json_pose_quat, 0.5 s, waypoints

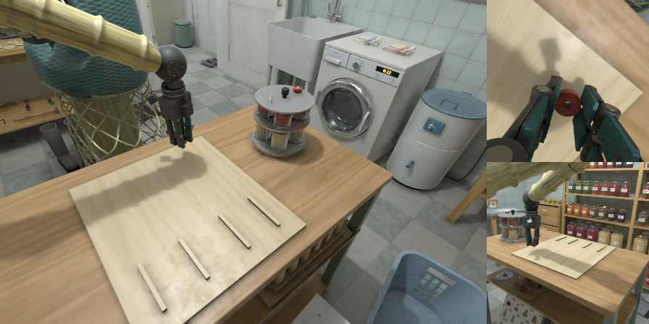R 644 -175 83, 0 1 -100, -10 100 1, 26. Base. Camera 1171 -624 565, -41 64 -65, 82 57 3
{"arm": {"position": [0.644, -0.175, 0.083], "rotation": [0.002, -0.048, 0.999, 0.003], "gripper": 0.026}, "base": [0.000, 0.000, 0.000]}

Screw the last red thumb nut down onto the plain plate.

{"arm": {"position": [0.678, -0.140, 0.151], "rotation": [0.000, -0.258, 0.966, 0.000], "gripper": 0.020}}
